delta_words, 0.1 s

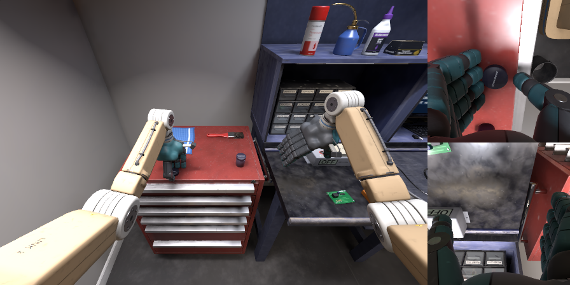R 388 472 538, 0 97 25, -100 0 0, 156, tips 0 -96 181, 43 93 184, 14 93 184, -14 93 184, -43 93 184. L -187 567 535, 0 100 1, 0 1 -100, 50, tips 0 38 180, 43 -38 183, 14 -38 183, -14 -38 183, -43 -38 183. Camera 594, 0 61 79, 100 0 0

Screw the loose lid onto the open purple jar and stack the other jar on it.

R away 1 tipaway 0t500500500i500500500m500500500r500500500l500500500 L right 1 near 8 tipaway 0 close 2t500498500i500501500m500501500r500501500l500501500
